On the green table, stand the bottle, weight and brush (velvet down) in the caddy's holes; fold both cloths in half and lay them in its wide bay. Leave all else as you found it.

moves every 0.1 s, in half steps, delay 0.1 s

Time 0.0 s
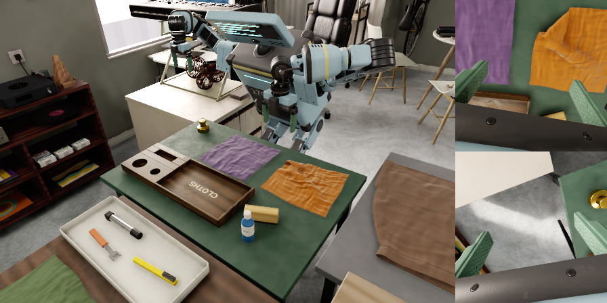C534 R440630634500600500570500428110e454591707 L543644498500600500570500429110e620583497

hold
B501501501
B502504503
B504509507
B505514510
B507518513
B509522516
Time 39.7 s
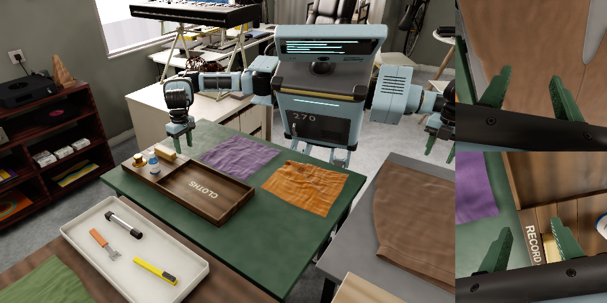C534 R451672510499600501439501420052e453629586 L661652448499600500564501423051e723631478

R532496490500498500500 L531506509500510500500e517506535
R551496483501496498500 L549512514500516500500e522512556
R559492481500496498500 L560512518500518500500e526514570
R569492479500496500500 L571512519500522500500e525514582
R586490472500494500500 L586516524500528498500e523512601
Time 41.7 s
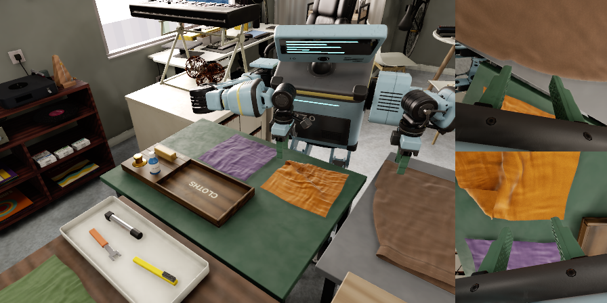C534 R548660477499600500458500409052e479618509 L629658446501600501464501407051e704619453

R597488469500494498500 L487500497
R582490473500494498500
R557494481
R532496488
R513498495
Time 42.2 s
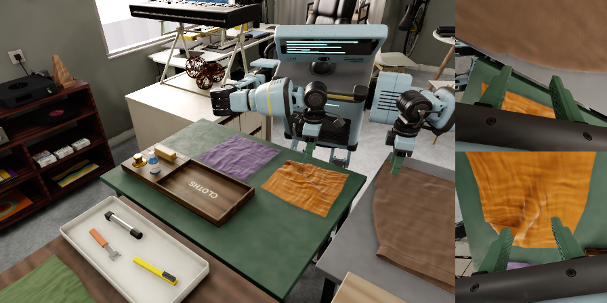C534 R568658471500600500462500408052e496615498 L628658446500600500463500407051e703619452

hold
hold
B500500499
B499498490
B496494473
B493490455
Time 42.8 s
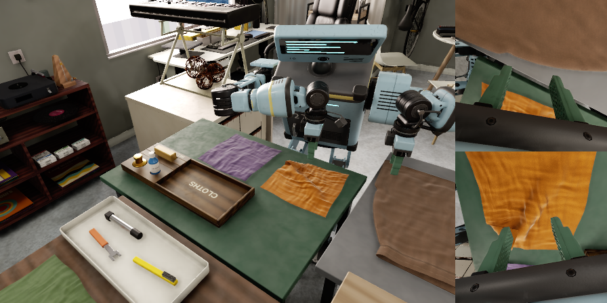C534 R566658472500600500460500409052e493615503 L625658446500600500461500408051e698619450

B492488444
B491488441
B492489446
B494491457
B496494474
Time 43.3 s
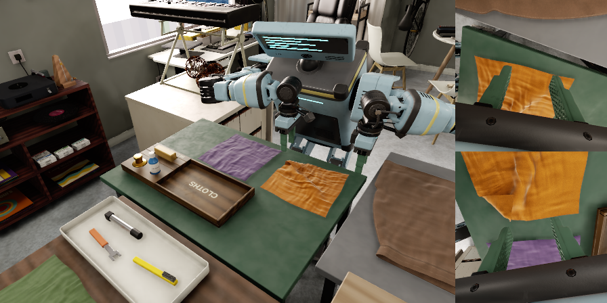C534 R545658488500600499442500419052e481615532 L598658450500600500443500418051e670619439

L501500497500502500500
hold
L502502499
hold
hold
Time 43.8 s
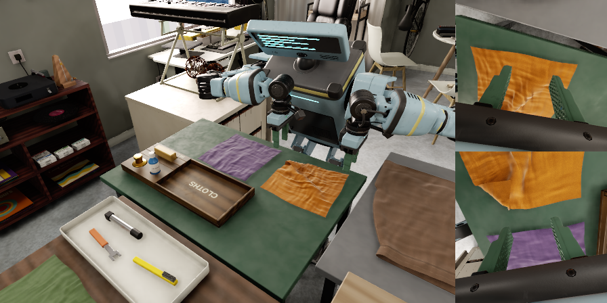C534 R543658490500600499439500420052e480615535 L595658451500600500440500420051e668619438

hold
hold
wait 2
L502500499
L504500498
L505498497499498498500
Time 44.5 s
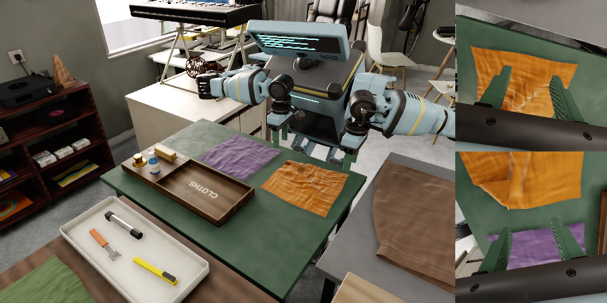C534 R542658490500600499439500420052e480615535 L595658451500600500440500420051e669619439

L508498493497496499500
L510498492497496499500e508492507
L512498493498496496500e510490506
L512498493498494496500e513488507
L515498490497494499500e515492510
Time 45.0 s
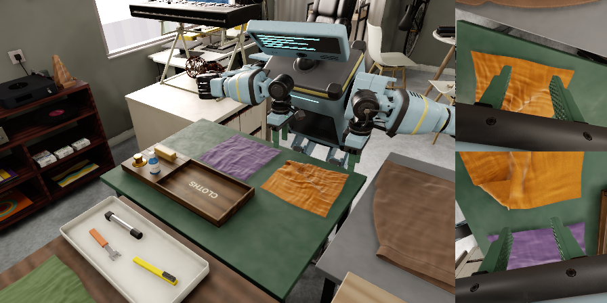C534 R542658490500600499439500420052e480615535 L598658449502600498443500418051e671617440

L517498489497494499500e517494511
L519498489496492497500e515494510
L519498489496492497500e517494511
L521498488496490497500e520496512
L524498489499490498500e521500514
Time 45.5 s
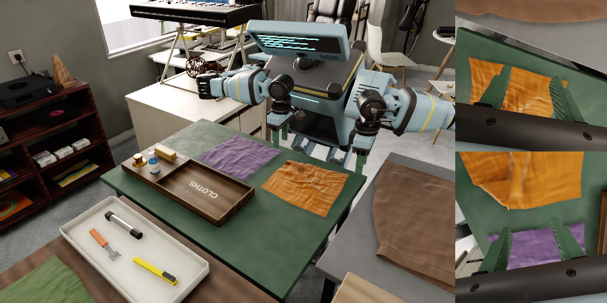C534 R542658490500600499439500420052e480615535 L603657446504600495450498414051e676616443

L525500491499490498500e522498515
L525500491499490498500e522500515
L525500491499490498500e522500515
L525502491500490500500e520504516
L523504492500490500500e524512514
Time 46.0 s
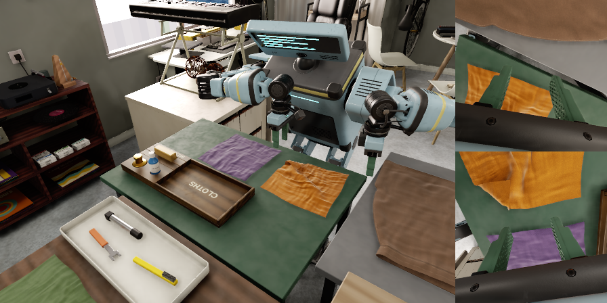C534 R542658490500600499439500420052e480615535 L609657444505600495458498409051e682616448

L522506495501490502500e522516515
L520506496501490502500e522516515
L520508498501490502500e519518514
L516510500504490503500e517520514
L512510500505492504500e514522513
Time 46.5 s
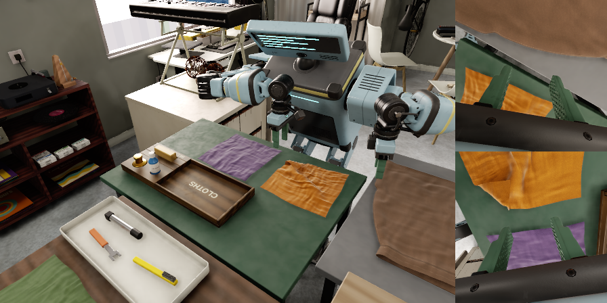C534 R542658490500600499439500420052e480615535 L615660443503600498467499406051e688621451

L508512502505494504500e512524509
L506512503505496504500
L503514505505496504500
L499514507506498506500e505526504
L493514508506500506500
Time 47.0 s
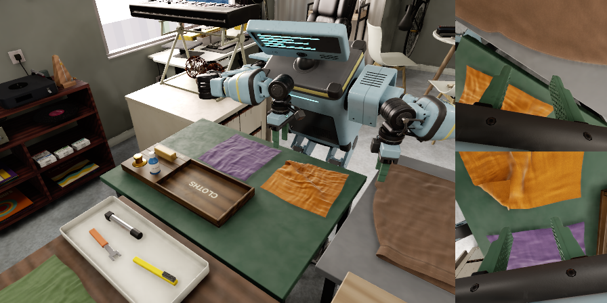C534 R542658490500600499439500420052e480615535 L616663444498600503471502404051e690628453

L489514508506500506500
L487512509506502506500
L483512511505504504500
L479512512505504504500e495486496
L477510513505506504500e494478494
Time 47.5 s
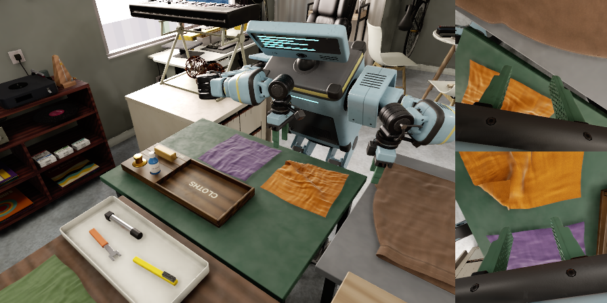C534 R542658490500600499439500420052e480616535 L612667447493599508468505405051e690628453

L476508511505508504500
L474506512503508505500e464586472
Re500502500 L473506513502508504500e480518481
L466492517501512506500
L455498522501516506500
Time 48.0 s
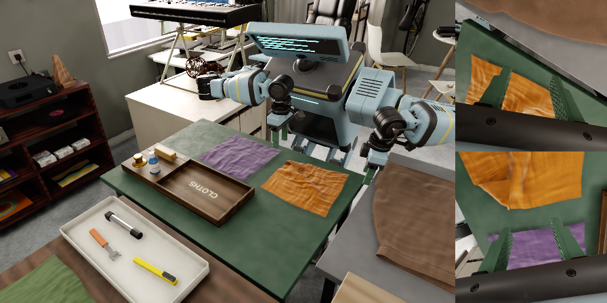C534 R543657490500600499439499420052e480615535 L608667449492599509464506407051e687624451

L449512528503518505500
L444508526502520504500
L445506528502522504500
L454504525499520503500
L473500513497512499500
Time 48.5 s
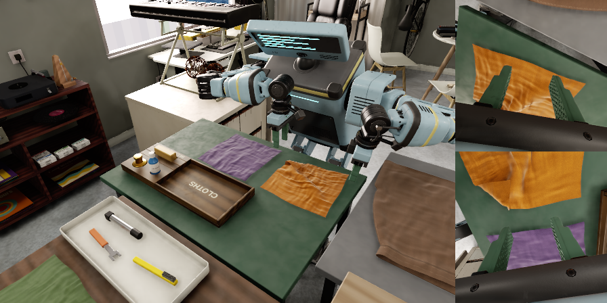C534 R542658490500600499439500420052e480615535 L598668454493599510451505413051e677626443

L482496508496510497500
L482496510496510497500
L484496509495510498500
L485496506495508498500
L487496505496508497500
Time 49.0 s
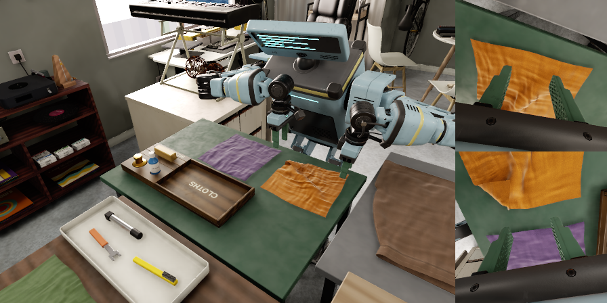C534 R542658490500600499439500420052e480615535 L593667456496600506443503418051e670625439

L489496504496508497500
L491496505496506497500
L493496504494506497500
L492498502
L494498501496504497500
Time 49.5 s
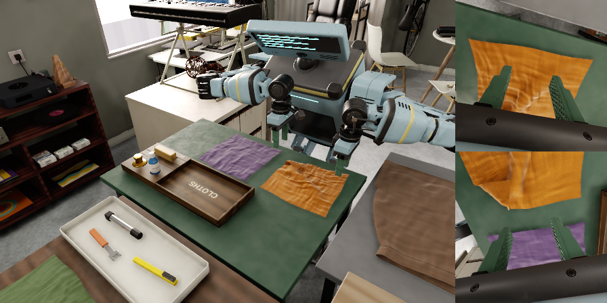C534 R542658490500600499439500420052e480615535 L591666457499600502439501421051e664624436

L496498502e456602486
L496498502499502498500
L496498502499502498500
Le507452508
hold
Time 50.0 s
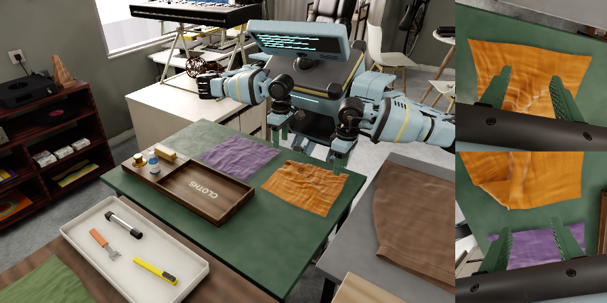C534 R542658490500600499439500420052e480615535 L590666457500600501437501423051e662620436

L502498499498500501500
hold
hold
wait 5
L498500501
L496500505
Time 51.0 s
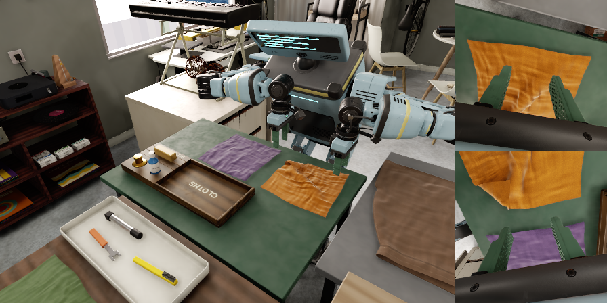C534 R542658490500600499439500420052e480615535 L590666457500600500437500423051e663618436

L494500506
L495500503
hold
hold
L518484495
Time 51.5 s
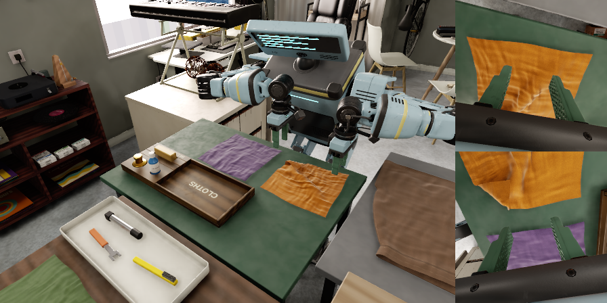C534 R542658490500600499439500420052e480615535 L589666458500600500437500423051e662617436

L537466489
L557450483
L570438478500502500500
L576432476
L576434476
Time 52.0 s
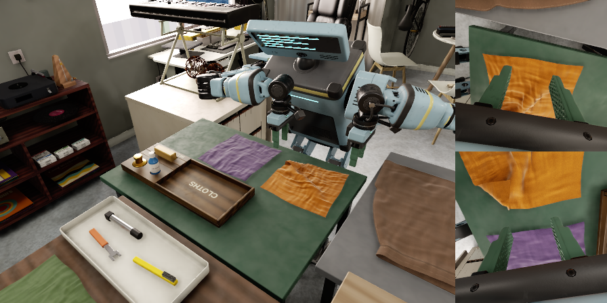C534 R543658490500600499439500420052e480615535 L604652453499600500436500423051e678618444

L568440479
L560446481
L549456485501502497500
L531472490
L515488494499500498500
